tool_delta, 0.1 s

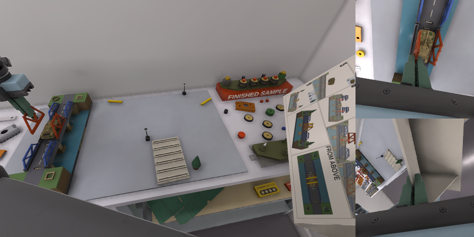R 461 148 230, -48 86 18, 81 51 -29, 3. L -490 370 389, 2 100 0, 99 -2 16, 3. Base. Head 15 46. Camera 1403, 0 72 69, 100 0 0

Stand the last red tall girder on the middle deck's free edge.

R500500499500500500501 L502496526500500498501 B500500500
